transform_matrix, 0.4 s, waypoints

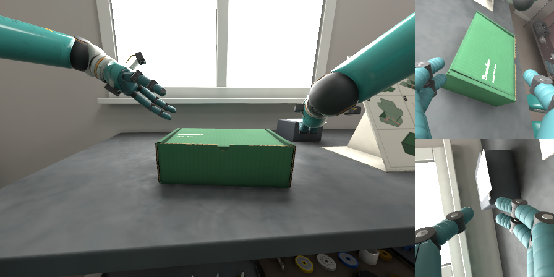R 723 -249 103, 92 -28 -25, -24 7 -97, 27, tips 0 -23 146, 12 22 146, -12 22 147. L 573 147 146, -8 -87 -48, -88 -16 44, 99, tips 0 59 145, 12 -58 147, -12 -58 147. Base. Camera 190 9 154, 97 9 -23, 9 -100 0
right matrix: -0.294 -0.244 0.924 0.723 -0.956 0.074 -0.284 -0.249 0.001 -0.967 -0.255 0.103; gripper: 0.027; thumb: 0.000 -0.023 0.146; index: 0.012 0.022 0.146; middle: -0.012 0.022 0.147
left matrix: 0.463 -0.883 -0.075 0.573 -0.456 -0.164 -0.875 0.147 0.760 0.440 -0.479 0.146; gripper: 0.099; thumb: 0.000 0.059 0.145; index: 0.012 -0.058 0.147; middle: -0.012 -0.058 0.147
base: 0.000 0.000 0.000

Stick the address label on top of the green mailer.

right matrix: -0.157 -0.070 0.985 0.767 -0.988 0.004 -0.157 -0.269 0.007 -0.998 -0.070 0.077; gripper: 0.028; index: 0.012 0.022 0.147
left matrix: 0.463 -0.883 -0.075 0.573 -0.455 -0.164 -0.875 0.147 0.760 0.440 -0.478 0.147; thumb: 0.000 0.059 0.146
